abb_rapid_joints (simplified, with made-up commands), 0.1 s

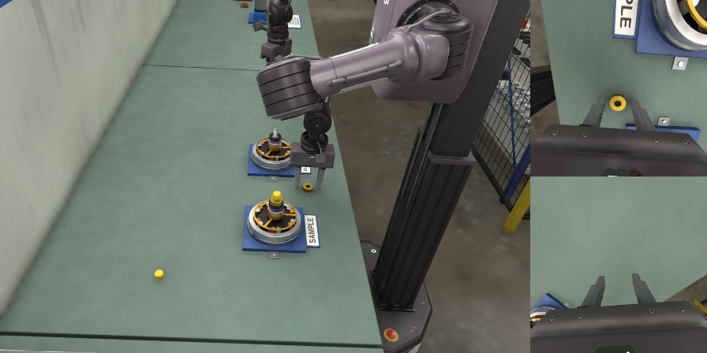R joints 112 77 -128 121 -73 -4 -14, 367 -342 122, 0 0 -100, -57 -82 0, 47. L joints 83 26 -123 124 -63 -25 95, 260 94 20, 0 0 -100, 100 2 0, 46. Torso joints 770. Base. Camera 377 1003 762, 0 -78 -62, -100 -4 5
T_ROB_R: MoveAbsJ [112.3,77.2,-128.4,120.5,-72.9,-4.4,-14.4], v10, fine, tool0;
T_ROB_R: g_MoveTo 46.9;
T_ROB_L: MoveAbsJ [82.7,26.0,-122.9,124.4,-62.7,-25.5,95.1], v10, fine, tool0;
T_ROB_L: g_MoveTo 45.9;
Set_torso [770.4];
Set_base [0.0,0.0,0.0];

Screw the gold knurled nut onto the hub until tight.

T_ROB_L: MoveAbsJ [81.9,25.9,-123.4,123.4,-61.8,-26.2,94.0], v80, fine, tool0;
Set_base [0.1,0.1,0.0];
